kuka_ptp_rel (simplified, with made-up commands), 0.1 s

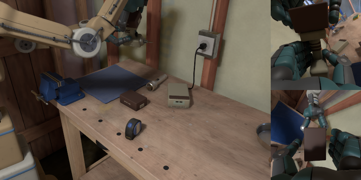R joints 58 16 78 53 -100 -6, 695 -57 363, 29 60 -74, 69 40 60, 103, tips 0 -66 180, 43 63 183, 14 63 183, -14 63 183, -43 63 183. L joints 36 7 65 93 -51 -30, 737 -4 266, 52 -85 2, -65 -41 -65, 33, tips 0 34 180, 43 -25 183, 14 -25 183, -14 -25 183, -43 -25 183. Torso joints 647. Camera 73 -1015 621, 49 71 -50, 82 -57 -1

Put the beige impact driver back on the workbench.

R: PTP_REL {A1 -0.50, A2 -1.28, A3 2.24, A4 -4.89, A5 -0.09, A6 -0.67}
R: GRIP(104.9)
L: PTP_REL {A1 0.04, A2 -0.54, A3 0.43, A4 -1.73, A5 1.40, A6 1.10}
L: GRIP(17.6)
